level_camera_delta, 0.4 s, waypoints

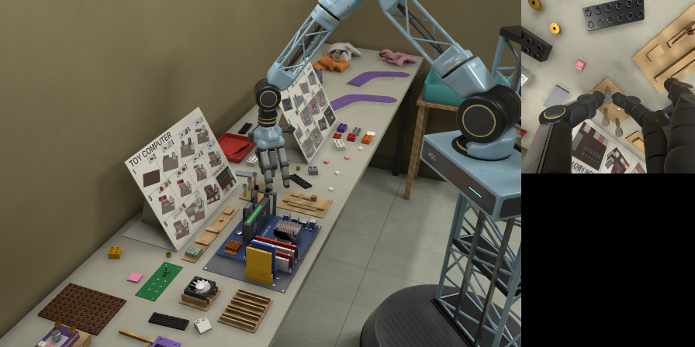R 34 959 1671, 1 100 -2, 38 -2 -92, 10, tips 0 -18 175, 30 95 176, 0 16 178, -30 94 177. Camera 1015, 1 50 87, 100 -1 0

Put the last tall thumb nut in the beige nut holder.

R500511500499500500490t500507497i500500500m500487495
